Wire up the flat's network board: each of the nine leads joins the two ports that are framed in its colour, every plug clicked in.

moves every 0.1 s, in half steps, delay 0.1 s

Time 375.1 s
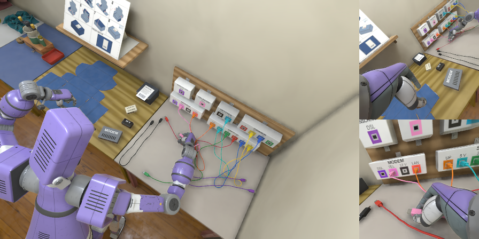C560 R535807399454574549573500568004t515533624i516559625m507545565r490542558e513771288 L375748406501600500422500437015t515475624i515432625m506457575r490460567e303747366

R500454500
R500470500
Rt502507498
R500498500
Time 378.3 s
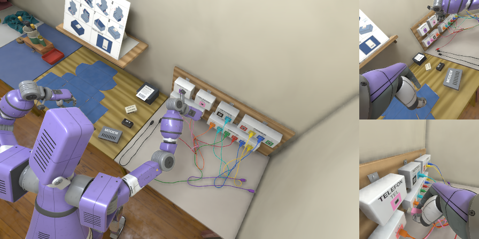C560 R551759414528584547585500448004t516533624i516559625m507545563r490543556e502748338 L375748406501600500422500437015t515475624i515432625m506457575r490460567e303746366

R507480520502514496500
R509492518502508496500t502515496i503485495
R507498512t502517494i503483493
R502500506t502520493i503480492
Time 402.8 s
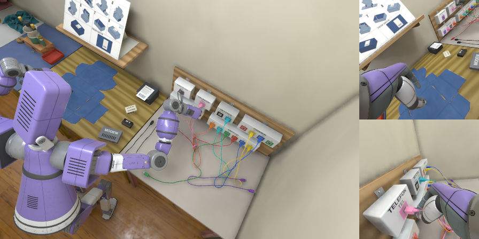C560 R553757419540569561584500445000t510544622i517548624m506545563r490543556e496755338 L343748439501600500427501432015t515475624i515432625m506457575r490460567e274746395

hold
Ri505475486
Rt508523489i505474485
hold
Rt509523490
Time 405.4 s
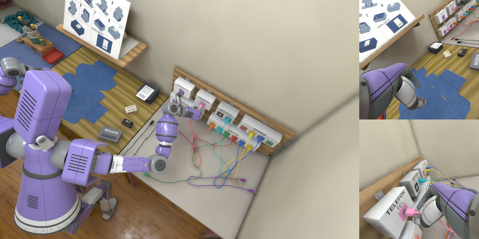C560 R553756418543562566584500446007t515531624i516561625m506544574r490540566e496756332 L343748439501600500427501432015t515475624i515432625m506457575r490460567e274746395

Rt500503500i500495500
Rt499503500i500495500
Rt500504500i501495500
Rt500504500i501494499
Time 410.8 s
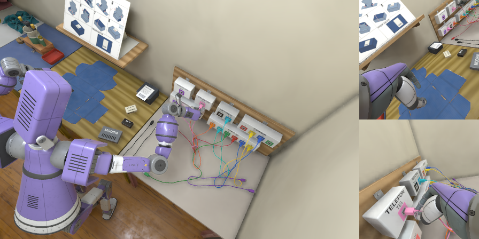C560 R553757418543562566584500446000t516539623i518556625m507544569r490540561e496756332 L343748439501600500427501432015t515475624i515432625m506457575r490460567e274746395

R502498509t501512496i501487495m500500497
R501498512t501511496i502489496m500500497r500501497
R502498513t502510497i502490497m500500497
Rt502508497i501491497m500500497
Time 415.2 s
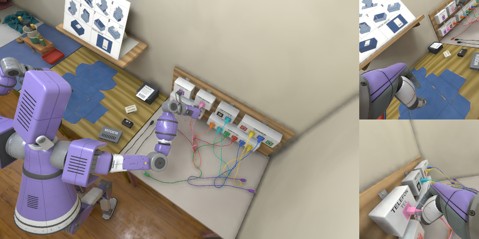C560 R553756421543562566584500445001t514537623i515561626m507545563r490543555e495757336 L343748439501600500427501432015t515475624i515432625m506457575r490460567e274746395

Rt501490501i500509500m500501504r500499505
Rt501491501i500510500m500499506r500498507
Rt501494501m500500504r500498506
Ri499500500m500498505r500499505
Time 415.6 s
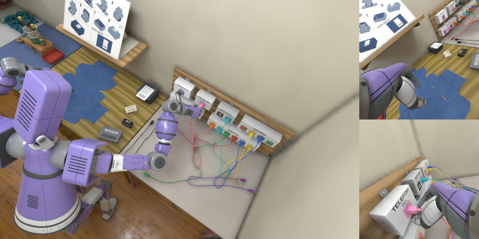C560 R553757421543562566584500446016t515527624i515571625m507544569r490540562e495757336 L343748439501600500427500432015t515475624i515432625m506457575r490460567e274746395

Rt500498500i500497500m500499505
Ri500497500r500500502
hold
R498498497r500500501
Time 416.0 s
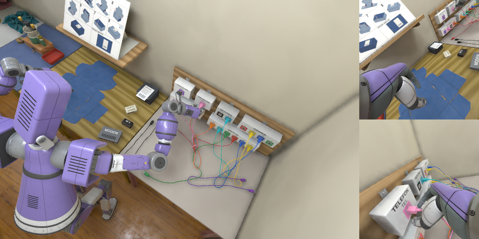C560 R553757421543562566584500446015t515526624i515569625m507543574r490540565e495757336 L343748439501600500427501432015t515475624i515432625m506457575r490460567e274746395

R491486484
R479470468
R467450450e517472452
R459436436
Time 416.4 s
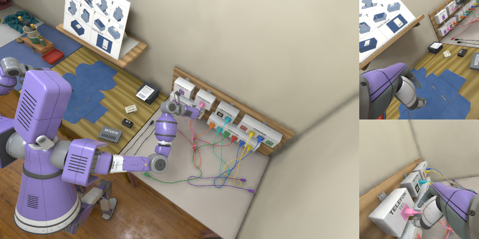C560 R549751415543561566584500446016t515526624i515569625m507543574r490540566e497754330 L343748439501600500427500432015t515475624i515432625m506457575r490460567e274746395

R458434434
R461442442
R471456454
R479466466
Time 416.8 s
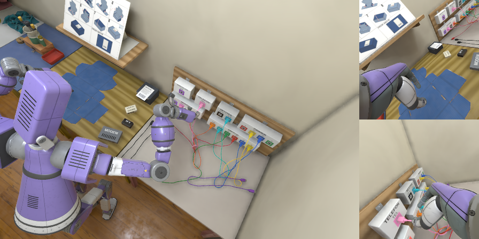C560 R542740404543561566584500446016t515526624i515569625m507543574r490540566e499750322 L343748439501600500427501432015t515475624i515432625m506457575r490460567e274746395

R488482481
hold
hold
hold
B499499500
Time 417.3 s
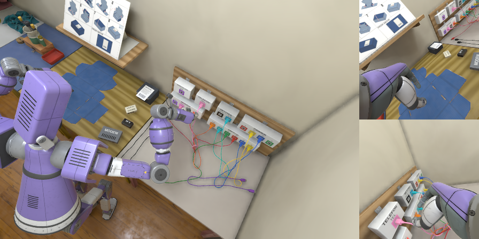C560 R540737401543562566584500446016t515526624i515569625m507543574r490540566e499749320 L343748439501600500427500432015t515475624i515432625m506457575r490460567e274746395

B498494499
B495488497
B493481495
B490476494
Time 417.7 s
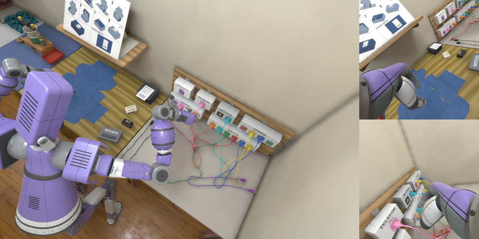C560 R544737397543562566583500445016t515526624i515569625m507543574r490540566e503749317 L348748437501600500426501432015t515475624i515432625m506457575r490460567e279746393

B488471493
B487468493
B486464492
B486463492
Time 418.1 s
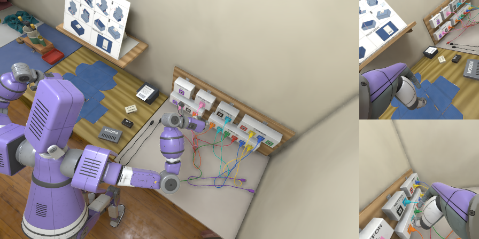C560 R558736386545562565582500443016t515525624i515569625m507543574r490540566e515749306 L362748429501600500425501434015t515475624i515432625m506457575r490460567e292746387

B486464491
B486465491
B486467492
B488471494
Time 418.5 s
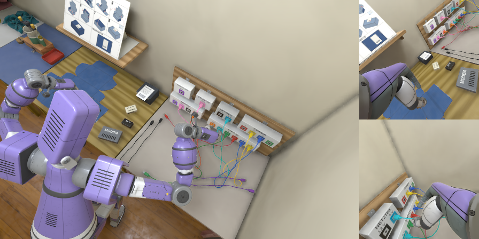C560 R573737372546562564581500441016t515526624i515569625m507543574r490540566e528749294 L378748421501600500423500436015t515475624i515432625m506457575r490460567e307746380

B490475494
B492480495
B495486497
B498493499
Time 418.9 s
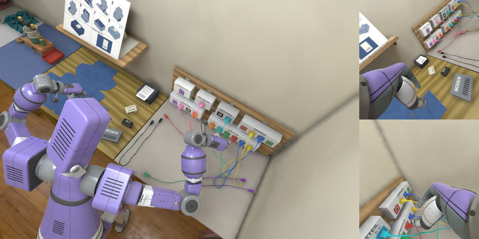C560 R582737364547562563580500440016t515526624i515569625m507543574r490540566e535749286 L388748415501600500422500437015t515475624i515432625m506457575r490460567e316746376

hold
hold
hold
hold
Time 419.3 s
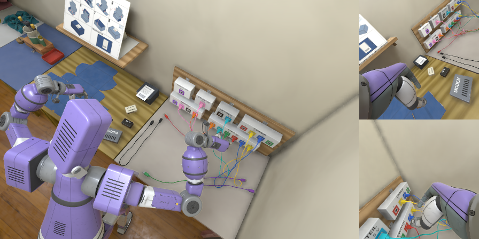C560 R582737364547562563580500440016t515526624i515569625m507543574r490540566e536749286 L388748415501600500422501437015t515475624i515432625m506457575r490460567e316746376

hold
hold
R498496501
R495480506500498500500
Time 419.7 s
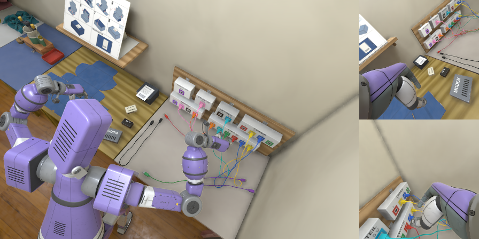C560 R582736364547562563580500440016t515525624i515569625m507543574r490540566e536749286 L388748415501600500422501437015t515475624i515432625m506457575r490460567e316746376

R487462512498492501500
R478458521497480502500
R472464529495468504500
R466476535495462504500
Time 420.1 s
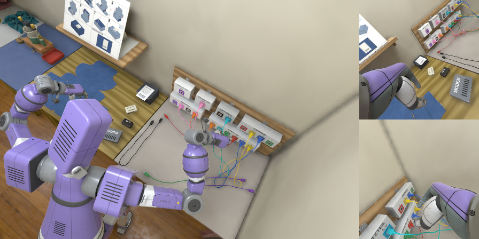C560 R579730367540563566585500448016t515525624i515569625m507543574r490540566e537745288 L388748415501600500422500437015t515475624i515432625m506457575r490460567e316746376

R462482539494460502500e503488500
R456490545494458502500e502488503
R453496550494460502500
R446502555494460502500
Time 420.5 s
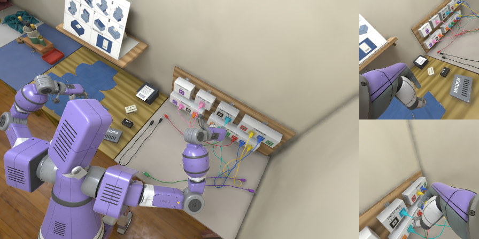C560 R569727376519567572597500474016t515525624i515569625m507543574r490540566e538742288 L388748415501600500422501437015t515475624i515432625m506457575r490460567e316746376

R445508556494460502500
R441516562494458502500
R441522564493460500500
R439528566494460499500
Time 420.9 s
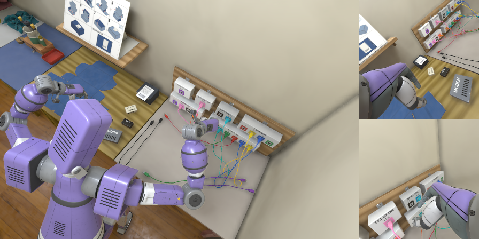C560 R555730390496571570600500506016t515525624i515569625m507543574r490540566e538743295 L388748415501600500422500437015t515475624i515432625m506457575r490460567e316746376

R436534565494460499500
R436544565494460499500
R439548566494462499500
R439558566493460498500
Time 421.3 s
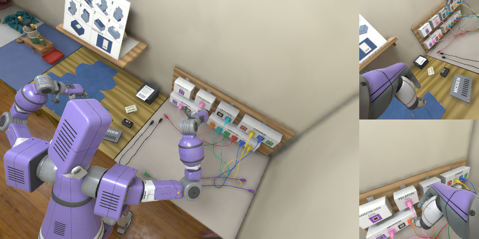C560 R543737401479574564595500531016t515525624i515569625m507543574r490540566e536748302 L388748415501600500422500437015t515475624i515432625m506457575r490460567e316746376

R441564562495460496500
R442574559495460496500
R446580555496464498500
R450588553496472498500
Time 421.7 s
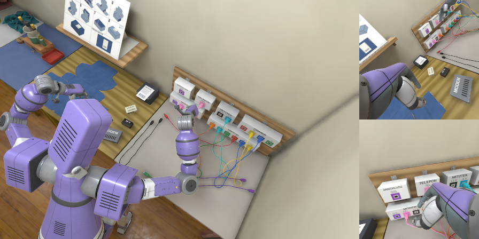C560 R528754415463578551581500559016t515525624i515569625m507543574r490540566e532756311 L388748415501600500422501437015t515475624i515432625m506457575r490460567e316746376

R453594548499482498500
R458600541e477542512
R465602534500498500500
R472610526
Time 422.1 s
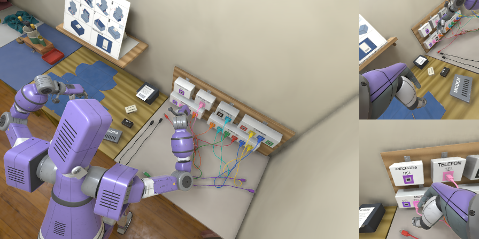C560 R520774424459579547576500566016t515525624i515569625m507543574r490540566e526765315 L388748415501600500422500437015t515475624i515432625m506457575r490460567e316747376

R478608521
R485602514
R490590507
R495570504
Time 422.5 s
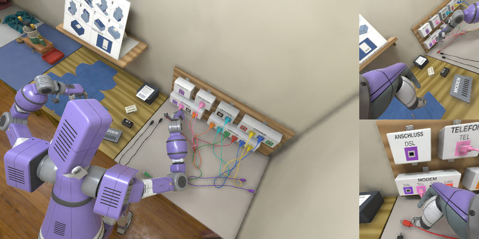C560 R516796427459578547575500566016t515525624i515569625m507543574r490540566e521774314 L388748415501600500422501437015t515475624i515432625m506457575r490460567e316747376

R498550501
R500528500
R500510500
hold
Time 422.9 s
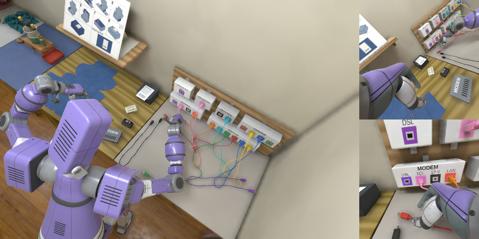C560 R516802427459578547576500565016t515525624i515569625m507543574r490540566e519777313 L388748415501600500422501437015t515475624i515432625m506457575r490460567e316747376

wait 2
R490504510500502500500
R480508520
R472516529500504500500
R470520530499504498500
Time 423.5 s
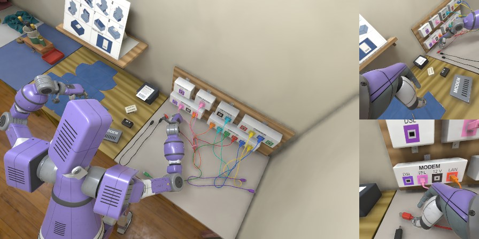C560 R513804430460578547576500565016t515525624i515569625m507543574r490540566e516778317 L388748415501600500422500437015t515475624i515432625m506457575r490460567e316747376

R476524525
R485524516
R490520510
R494512505
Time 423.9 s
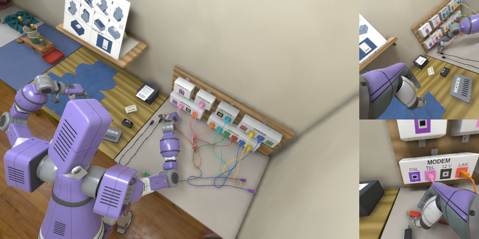C560 R509808434461579547577500564016t515525624i515569625m507543574r490540566e512780320 L388748415501600500422500437015t515475624i515432625m506457575r490460567e316747376

R500506503
hold
R500500500
hold
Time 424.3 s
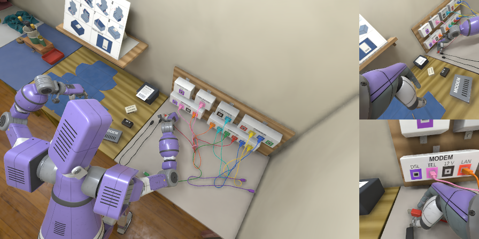C560 R508810435461579547577500563016t515525624i515569625m507543574r490540566e511781321 L388748415501600500422501437015t515475624i515432625m506457575r490460567e316747376

hold
R500500500
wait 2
R498504501
R498508501500498500500t500502500i500497500e504494499
Rt500505500i500495500
Ri500495500
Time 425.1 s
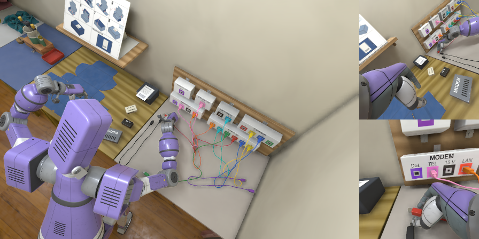C560 R508811435461579547577500564013t515527624i515566625m507543574r490540566e512780321 L388748415501600500422501437015t515475624i515432625m506457575r490460567e316746376

Rt500504500i500495500
Rt499504500i500495500
Rt499504500i500495500
Rt500505500i501494500
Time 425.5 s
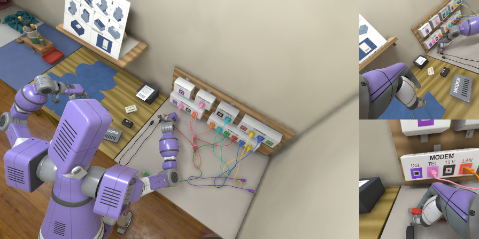C560 R508811435461579547577500564006t516531625i515561626m507543574r490540566e512780321 L388748415501600500422501437015t515475624i515432625m506457575r490460567e316746376

Rt500505500i501494500
Rt500503499i501497499
Rt500509497i501491497m500500499r500500498
Rt500514495i502487494m500500497r500500497
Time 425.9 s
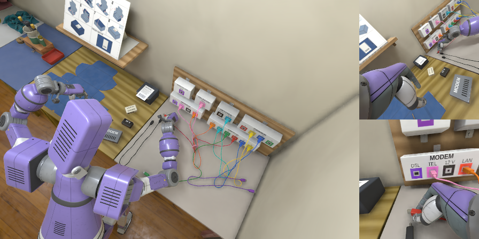C560 R508811435461579547577500564003t516533625i516558626m507543574r490540566e512780321 L388748415501600500422501437015t515475624i515432625m506457575r490460567e316746376

Rt500509497i501492497r500500497
Rt500507498i501494498m500500497r500500497
Rm500500497r500500497
Rt500506498m500500497r500500497
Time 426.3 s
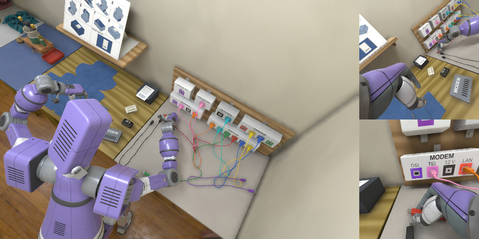C560 R508811435461579547577500564003t516533624i516558626m507544570r490540561e512780321 L388748415501600500422501437015t515475624i515432625m506457575r490460567e316746376

Rm500500497r500501497
hold
Rm500500497r500501498
hold
R500494500
R500486500
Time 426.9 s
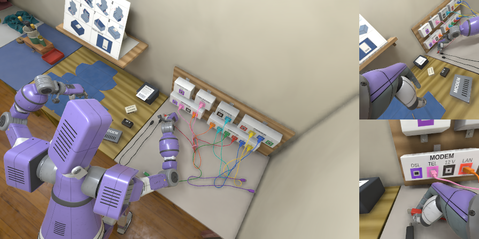C560 R508811435461579547577500564003t516533624i516558626m507544566r490542558e512780321 L388748415501600500422501437015t515475624i515432625m506457575r490460567e316746376

R500472500
R500462500
R500456500
R500454500
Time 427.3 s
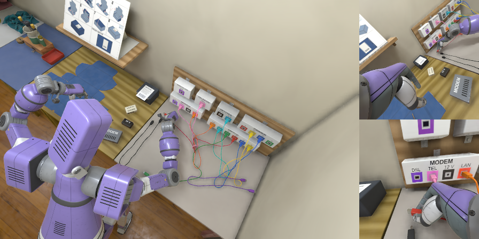C560 R508805435461579547577500564003t516533624i516558626m507544565r490542558e513779322 L388748415501600500422501437015t515475624i515432625m506457575r490460567e316746376

R500470500
R500488500
hold
hold
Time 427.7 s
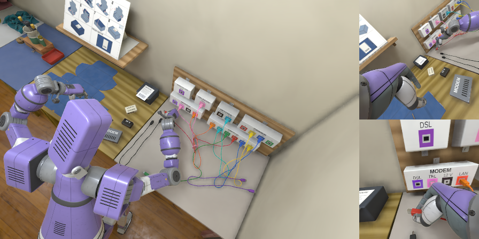C560 R508799435461579547577500564003t516533624i516558626m507544565r490542558e514777322 L388748415501600500422501437015t515475624i515432625m506457575r490460567e316746376

hold
B499499501
B497496503
B493491506
B488486509
B484482512
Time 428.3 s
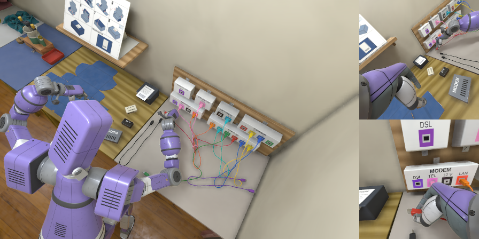C560 R508800434460579547576500565003t516533624i516558626m507544565r490542558e515777321 L388748413501600500423500436015t515475624i515432625m506457575r490460567e317746373

B481477514
B478473517
B475469520
B472466522
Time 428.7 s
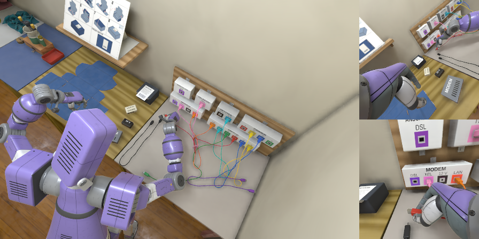C560 R509800428458579545573500568003t516533624i516558626m507544565r490542558e520777316 L390748401501600500426500433015t515475624i515432625m506457575r490460567e320746360

B470464523
B469462524
B468461525
B468460526
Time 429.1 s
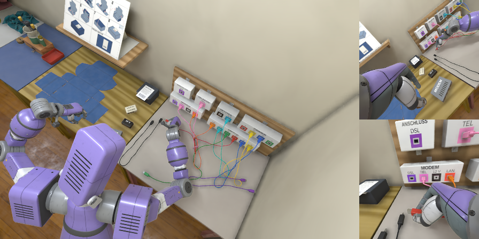C560 R511800416455579541568500574003t516533624i516558626m507544565r490542558e532777305 L395748381501600500431501427015t515475624i515432625m506457575r490460567e329746333

B468460526
B468460526
B469462524
B470463523
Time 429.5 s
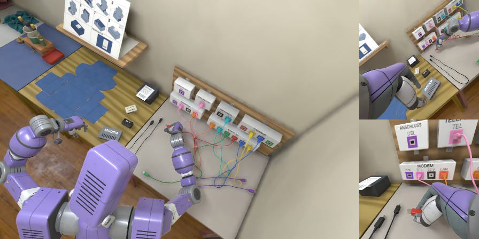C560 R514800406452579538562500579003t516533624i516558626m507544565r490542558e543777297 L401748362501600500437501422015t515475624i515432625m506457575r490460567e338746309

B472466522
B474469521
B477472518
B480476515
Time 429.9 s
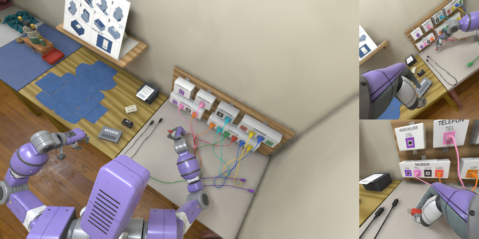C560 R517799398450579535557500582003t516533624i516558626m507544565r490542558e552777291 L407748348501600500442501419015t515475624i515432625m506457575r490460567e347746291

B483480513
B487485510
B491489507
B496494504
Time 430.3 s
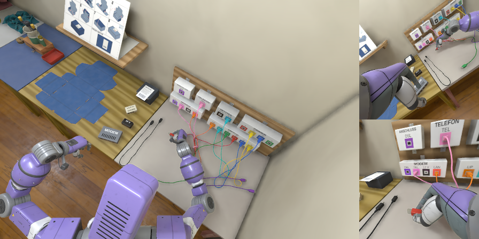C560 R519799394449579534555500584003t516533624i516558626m507544565r490542558e556777289 L410748340501600500444501417015t515475624i515432625m506457575r490460567e352746283

hold
hold
hold
hold
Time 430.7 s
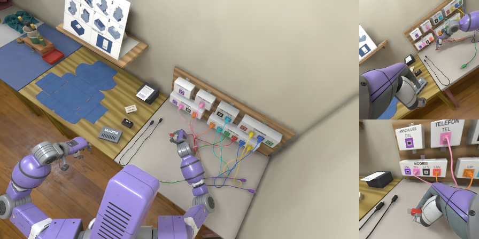C560 R518800394449579533554500584003t516533624i516558626m507544565r490542558e557777288 L410748340501600500444500417015t515475624i515432625m506457575r490460567e353746281

hold
hold
hold
R491502494
R480504490
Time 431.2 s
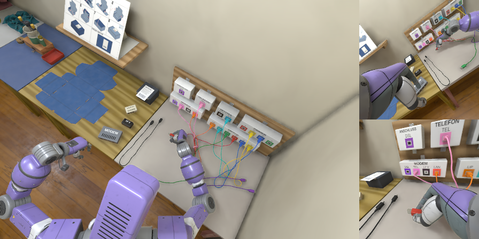C560 R518800394449579533554500584003t516533624i516558626m507544565r490542558e557778288 L410748340501600500444501417015t515475624i515432625m506457575r490460567e353746281

R468508484500502500500
R461512482
R460522480500502500500
R464528482500502500500
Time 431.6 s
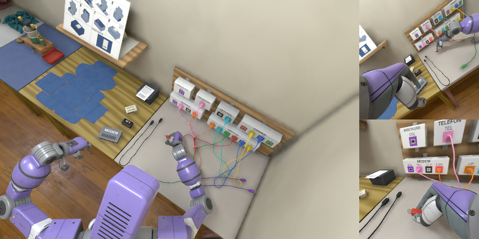C560 R511802390449579534555500583003t516533624i516558626m507544565r490542558e554781287 L410748340501600500444500417015t515475624i515432625m506457575r490460567e353746281

R471532484500504500500
R482532489
R490528493
R496522498501500502500
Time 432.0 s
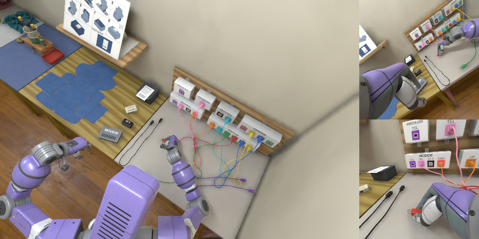C560 R506809388450579535557500582003t516533624i516558626m507544565r490542558e551785284 L410748340501600500444501417015t515475624i515432625m506457575r490460567e353746281

R499514498507500510500
R502508499512500516500
R505504496514500522500
R505502496515502524500
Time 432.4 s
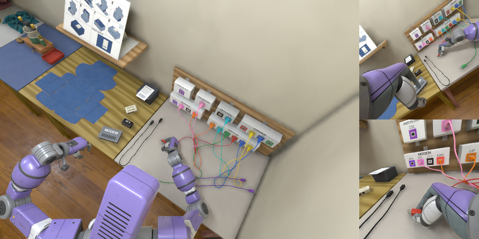C560 R506811388444573539557500582003t516533624i516558626m507544565r490542558e551787281 L410748340501600500444501417015t515475624i515432625m506457575r490460567e353746281

R503504498516502521500
R502504499516500521500
R503504500516500521500
R504504499514500522500
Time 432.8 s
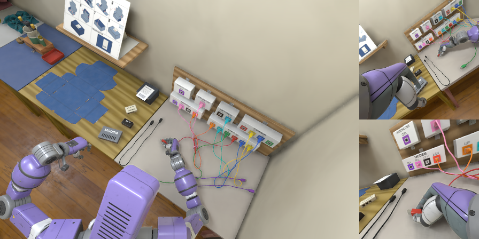C560 R507811388432556547557500582003t516533624i516558625m507544565r490542558e551790274 L410748340501600500444501417015t515475624i515432625m506457575r490460567e353746281

R502496499508500514500e506502488
R500488500504500505500t500508498i501492497m500501499r500501500
R498470501t500509498i501490497r500501499
R500456500t500507499i501493498
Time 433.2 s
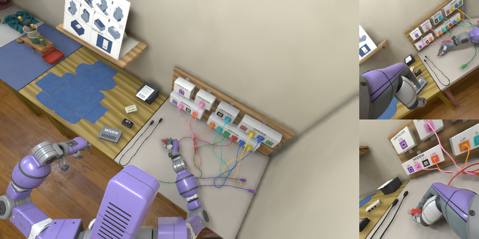C560 R506808388429550549557500582003t515533624i516558625m507545564r490542557e552790273 L410748340501600500444500417015t515475624i515432625m506457575r490460567e353746281

R500466500
Rt501507498
hold
hold
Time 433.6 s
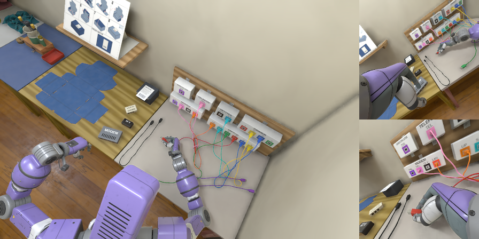C560 R507803388429550549557500582003t515533624i516558626m507545564r490543557e553789274 L410748340501600500444501417015t515475624i515432625m506457575r490460567e353746281

hold
R502502499492500499500
R503504500483500498500
R501502502474498495500
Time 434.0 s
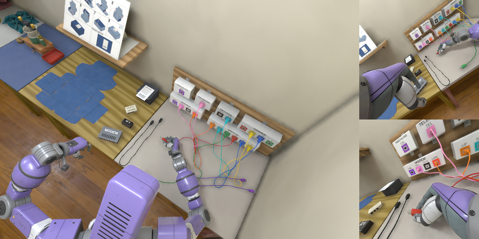C560 R507804388429553547557504582003t515533624i516558626m507545564r490543557e554788275 L410748340501600500444501417015t515475624i515432625m506457575r490460567e353746281

R501502502465498496500
R502502503460500500500t500508498i501492497e510466547
R502504503461502504500t501509497i502491497
R502504503462502506500t501511497i502489496m500500499
